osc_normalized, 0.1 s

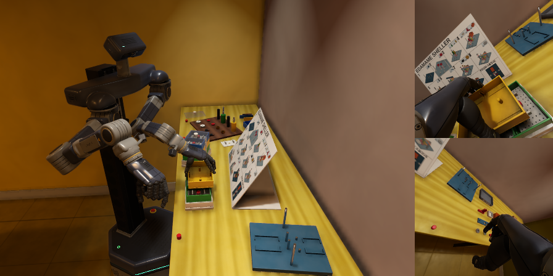R 546 -505 243, 3 -24 -97, 99 14 -1, 39, tips 15 9 124, 15 84 125, 6 43 74, -10 40 66, -22 39 60. L 521 -145 116, 11 6 -99, -86 -50 -13, 96, tips 15 16 121, 21 -104 125, 4 -100 126, -12 -101 122, -27 -96 107. Base. Camera 998 -1007 795, -40 79 -46, 89 45 -2

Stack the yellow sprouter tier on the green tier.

[0.000, 0.000, 0.000, 0.000, 0.000, 0.000, 0.19, 0.000, 0.000, 0.000, 0.000, 0.000, 0.000, 0.000, 0.000, 0.000, 0.000, 0.000, 0.000, 0.000, 0.000, 0.000, 0.003, -0.017, -0.001, 0.000, 0.000, 0.000, -0.83, 0.000, 0.000, 0.000, 0.000, 0.000, 0.000, 0.000, 0.000, 0.000, 0.000, 0.000, 0.000, 0.000, 0.000, 0.000, 0.000, 0.000, 0.000]
